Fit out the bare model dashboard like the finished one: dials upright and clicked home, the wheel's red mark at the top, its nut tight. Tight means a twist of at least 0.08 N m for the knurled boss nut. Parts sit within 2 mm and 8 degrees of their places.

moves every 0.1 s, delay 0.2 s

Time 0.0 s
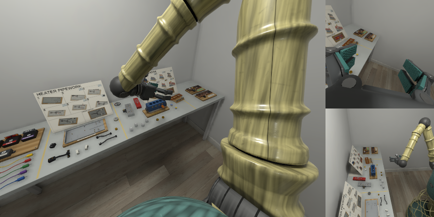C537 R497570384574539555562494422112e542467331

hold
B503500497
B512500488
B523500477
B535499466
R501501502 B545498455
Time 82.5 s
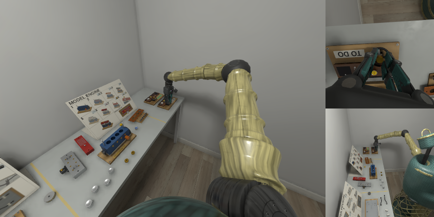C537 R510641467500600500439500421022e583545380

R499499500501485500500
Re503503500
R500499499500500500500
hold
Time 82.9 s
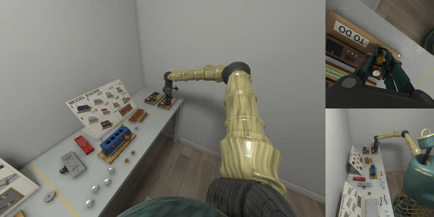C537 R510640467500600500477500403022e585546380

R499500499500501500478
R499499499500506500500
R500498499500513500500
R499498500500527500500
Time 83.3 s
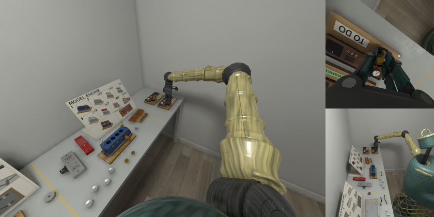C537 R510641467500600500475500403014e585546380

R499498500500542500500e496494500
R499498500500549500500
R499498500500551499500e495492499
R499498500500550499500
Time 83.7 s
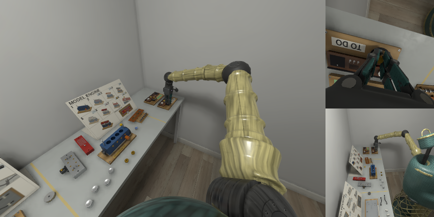C537 R510641467500600500432500426013e583543380

R499499500500550500500e494491499
R499499500500551500500
R499499499500552500500e494490499
R499499499500551499500
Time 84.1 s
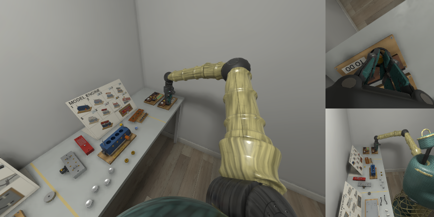C537 R510640467500600500400500494013e580539380

R499499499500551499500e491490500
R499499499500551500500
R499499499500551500500
R499499499500551500500e488488499
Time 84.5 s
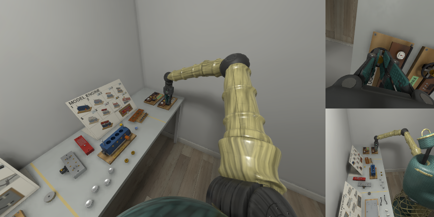C537 R510641467500600500425500566014e577535379

R499499499500551499500e489490499
R499499499500537500500
R499499499500516500500
hold
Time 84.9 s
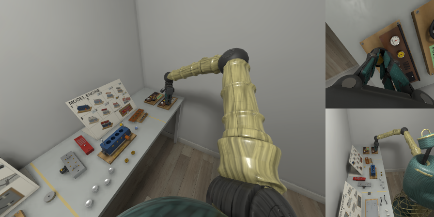C537 R510640467500600500488500599013e573530378

hold
R499499499500500500513
hold
hold
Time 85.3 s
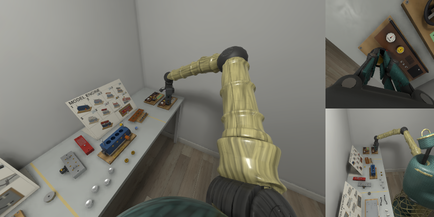C537 R510640467500600500496500600013e572529378

hold
R500498500
R500493500
R499486499
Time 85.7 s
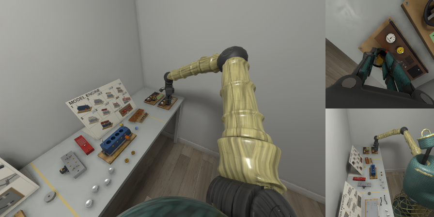C537 R510640467500600500496500600026e572529378

R499477499
R500468499500500500540e505488494
R500461499500500500540e506487493
R500462499500500500540e504487493
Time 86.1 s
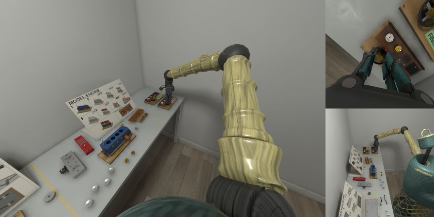C537 R510633467500600500496500600026e574525376

R499471499500500500530e502489494
R499482500e500494497
R500492500
hold
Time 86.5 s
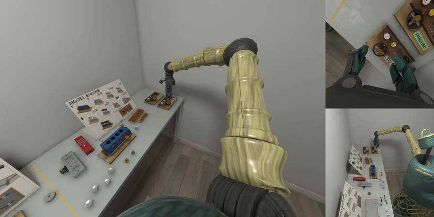C537 R510619467499600501496499600070e575521374

hold
hold
hold
hold
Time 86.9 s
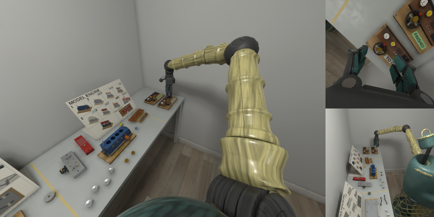C537 R510618467499600500496500600070e575520373

hold
hold
hold
hold
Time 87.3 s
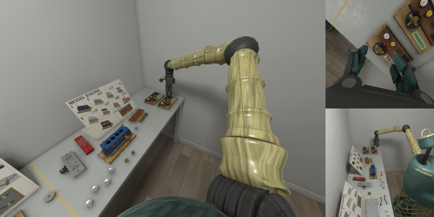C537 R510618467499600500496500600070e575520373

hold
hold
hold
hold
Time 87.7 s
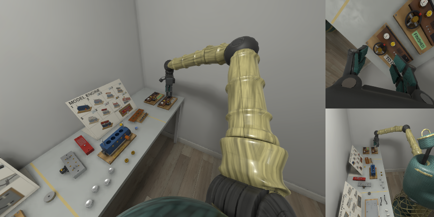C537 R510618467499600500496500600070e575520373

done
